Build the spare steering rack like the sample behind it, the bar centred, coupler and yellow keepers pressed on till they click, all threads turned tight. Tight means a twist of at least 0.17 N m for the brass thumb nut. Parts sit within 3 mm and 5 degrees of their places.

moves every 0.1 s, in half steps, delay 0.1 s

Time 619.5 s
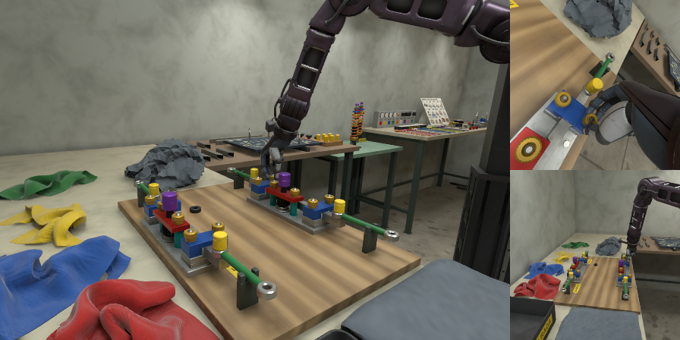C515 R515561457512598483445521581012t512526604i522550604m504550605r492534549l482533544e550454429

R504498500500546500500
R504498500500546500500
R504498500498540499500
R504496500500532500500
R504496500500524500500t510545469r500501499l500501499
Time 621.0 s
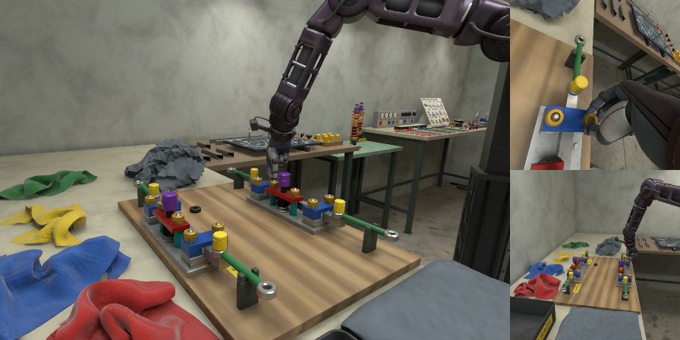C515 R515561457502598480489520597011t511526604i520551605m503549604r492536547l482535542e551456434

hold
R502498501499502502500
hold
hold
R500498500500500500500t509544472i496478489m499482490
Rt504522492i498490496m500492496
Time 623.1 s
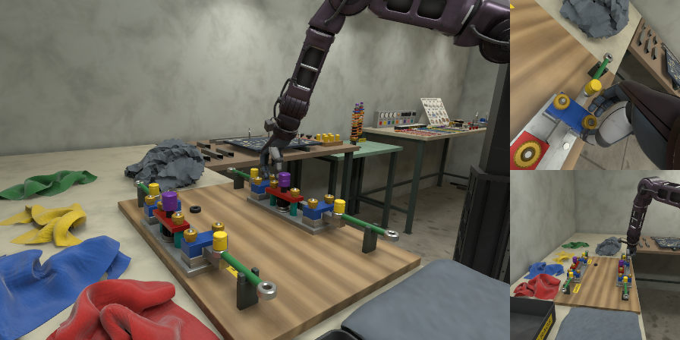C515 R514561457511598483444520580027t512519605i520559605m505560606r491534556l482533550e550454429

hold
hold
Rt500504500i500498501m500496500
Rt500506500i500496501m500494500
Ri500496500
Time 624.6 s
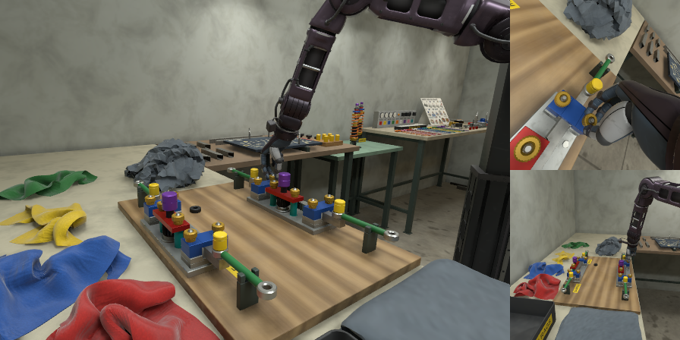C515 R515561457511598484443520580011t511526604i522549605m504548604r491534553l482533547e551454430

R506498499498540499500r500500498l500500498
R506500499498544499500
R506500499498542499500t512545469r500500498l500500498
R506500499500538500500
R506500499500530500500i494475486r500501498l500501498
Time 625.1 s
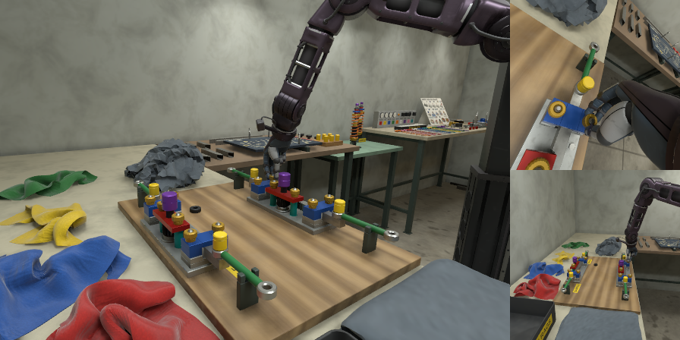C515 R515561457506598480471520594010t508526604i522549605m504549605r492534550l482533545e551454432

R506500499498522499500
R506500499498514499500
R506500499498508499500
R506500499500506500500t515545469i494475486r500501499l500501499
hold
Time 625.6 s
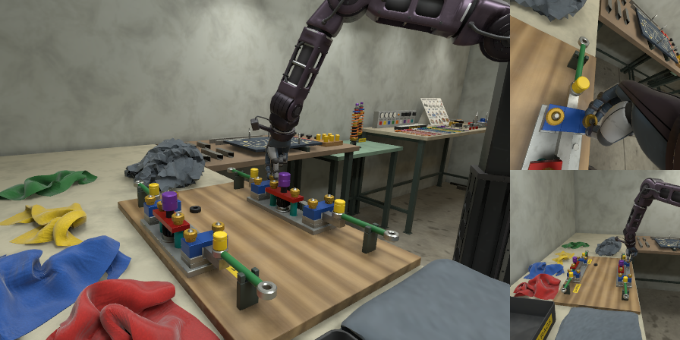C515 R515561457503598480485520597010t507526603i521549605m504550605r492534548l482534543e551455434

R506500499498504499500
R506500499498504499500
R504500498498506499500t516545468r500501499
hold
R504500498498504499500
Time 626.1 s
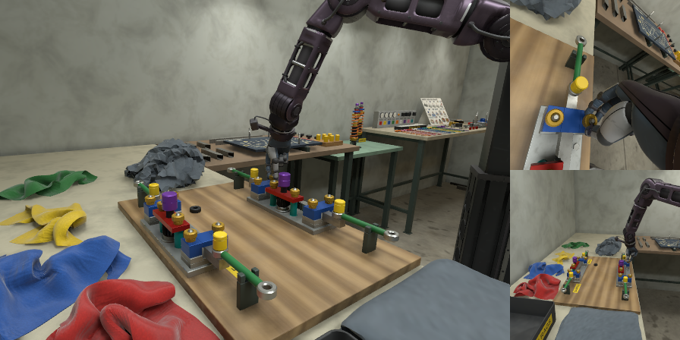C515 R515561457502598480489520597010t509526604i522549605m504549605r492536547l481535542e551455434

Ri493474485
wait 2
Rt509527489i496486494m500488494
Rt500499500i499500500m500499500
Rt500498500i500502500m500502500
Rt500496500i499504500m500504500
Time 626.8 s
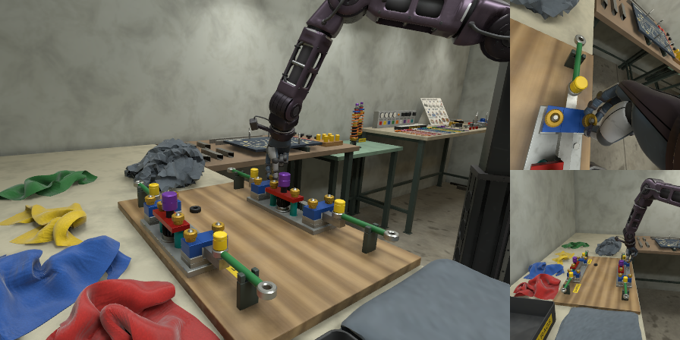C515 R515561457502598479490521597013t509524604i523550605m504551605r492536547l481535542e551455434

R504500498t501493500i500509500m500509500r500500501l500500501
Rt503494500i499509500m501510500r500497503l501498504
Rt503497500i498507499m501505500r500498505l500499503
Rt502500500i498503500m501501500r500499503l501498505
R500498500502484501500t501502500i498500500r500500502l500500503
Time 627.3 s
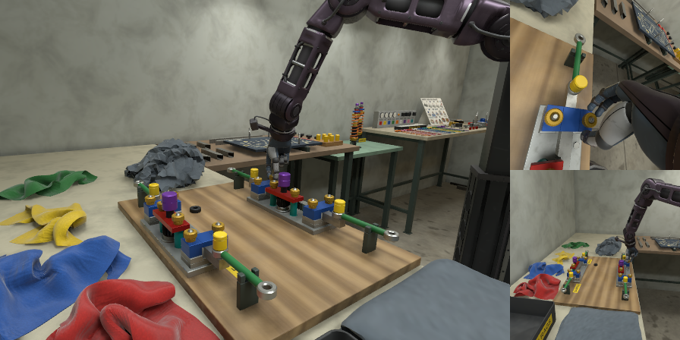C515 R515561457502598479490521597030t511518604i521560605m505560605r492534550l482534545e551455434

R500498500502456501500r500501503
R499498497500440500500l500500501
R499498497500440500500i500499500r500500503l500500501
R499498497500448500500l500500501
R502500497500458500500l500500501
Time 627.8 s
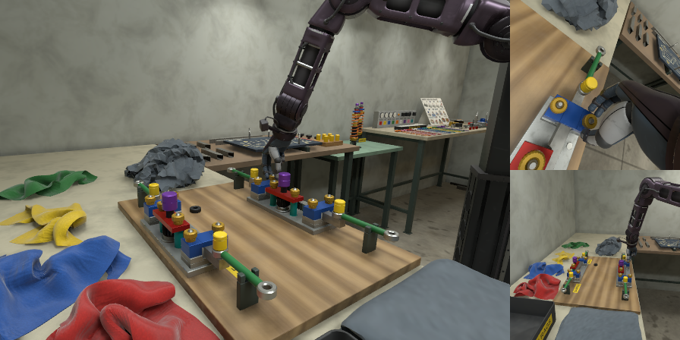C515 R515561457509598482454521587027t512519604i520559605m505559605r492534554l482533549e551454432

R502500497500476500500l501499501
hold
Rr500500501
hold
hold
hold
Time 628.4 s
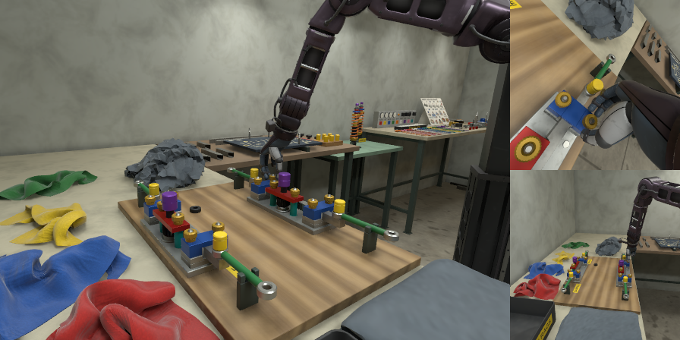C515 R515561457512598483442521579027t512519604i520559605m505559605r492534556l482533550e550454429

hold
R507500497
hold
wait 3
Rt501504500i500496500m500496500
hold
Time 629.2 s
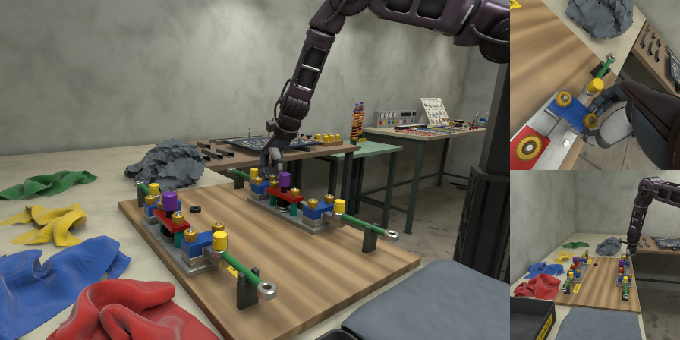C515 R515561456512598483442521579027t512520604i520559605m505559605r492534556l482533550e551454430

Ri500496500m500496500
Rt500503500i500496500m501496500
Rt500503500i500496500m501496500
Rt500498500i500499500m500495500
Rt501513496i499493498m499494497r500500499
Rt504532486i498484494m499486493r500500497l500500498
Rt505539479i497480491m499483490
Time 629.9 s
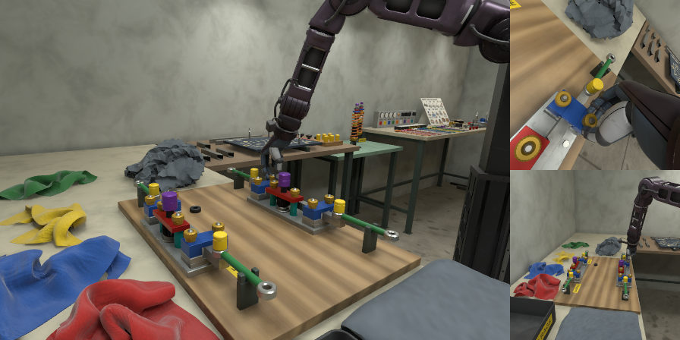C515 R515561457512598483442521579016t513524604i520553605m505552605r492534555l482533550e551454430

Rt504533484i497484493m500486493
R504498500500506500500t504534482i496482492m500484492r500500498l501500498
R505496503501522503500t505535480m500482491r500500498
R503496502501534503500t505536480r500500498l501500498
R504498500500540500500t506540475i494481491m497481489r500500498l500500498
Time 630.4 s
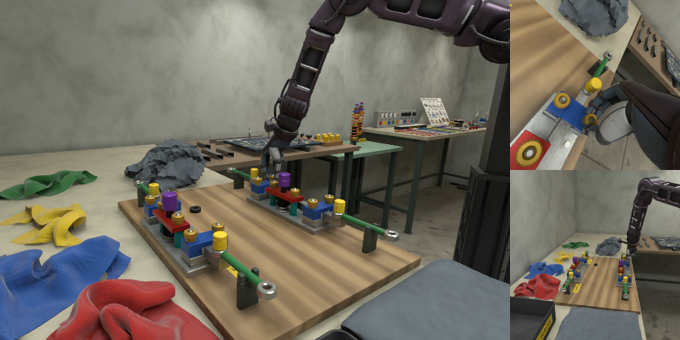C515 R515561457510598483449520584013t513526604i523550604m507552604r492534552l483533547e550454429

R504498500498538499500t507544471i494480490m496479488r500500498
R504498500498534499500t509544470i493480490m496478488r500500498l500500498
R504498500500528500500m497477487r499500498l500501499
R506498501500522500500i495479490l500501499
R506496501500514500500
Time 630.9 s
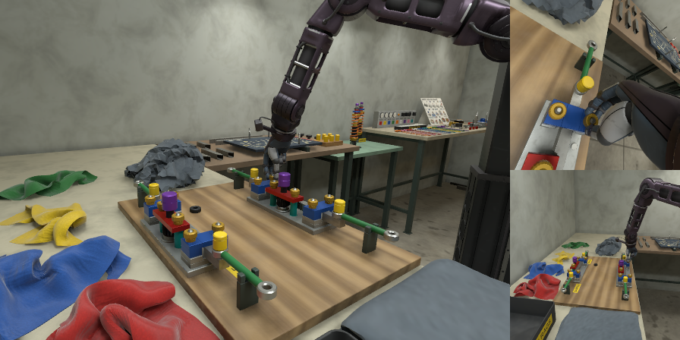C515 R515561456505598480475520595011t508527603i523548604m505552604r492534549l482533544e551455433

R506498501500508500500t514543470i494481490r500501499l500501499
R506498501500506500500
hold
R508498502501504498500
R508498502501506498500t516544469i497479489r500501499l500501500
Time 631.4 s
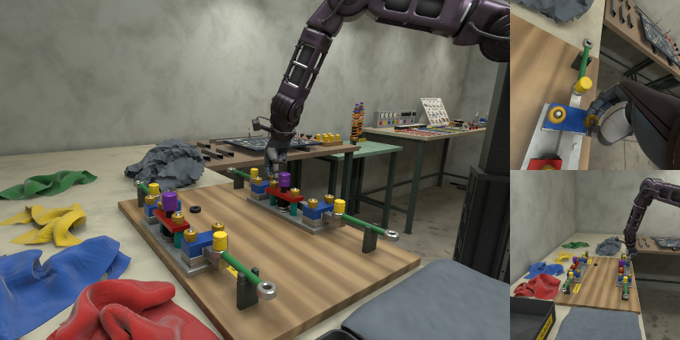C515 R514561456503598480480520596012t507526603i520549604m505552604r492535548l482534543e551455433

hold
R508498502498506499500
hold
hold
Rt516542473i498482491m499480489r500501500
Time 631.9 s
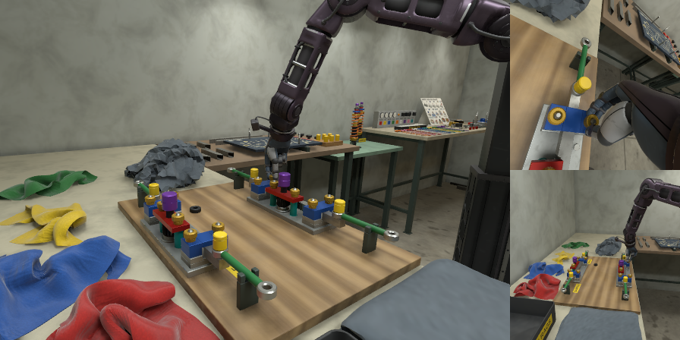C515 R514561456503598480483521596012t507526603i519549604m505552604r492536547l482535543e551455434

Rt507519493i499492497m500491496
Rt500499500i501500500m500501500r500499500
R509498501t499498500i502501500m500503500r500499500
Rt499497499i500504500m500505500
R506498499500502500500t501487499i500514500m500514500r500500502l500498502
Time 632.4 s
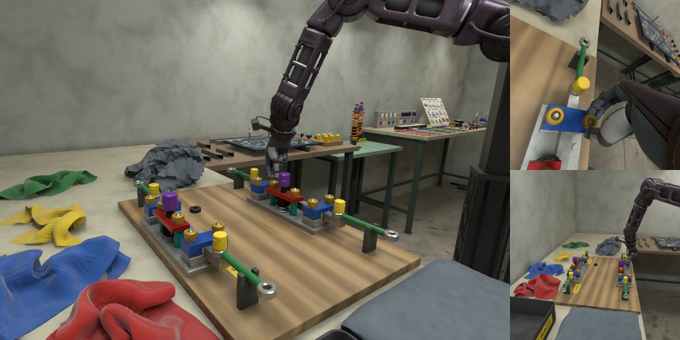C515 R515561457503598480483521596018t508523604i519553605m505554604r492535547l482535543e551455434

Rt504483500i501519500r500499503l500499502
Rt504488501i501513500r500498504l500498505
Rt503497501i501504500r500499505l500500503
hold
R503498499r500501503l501500501
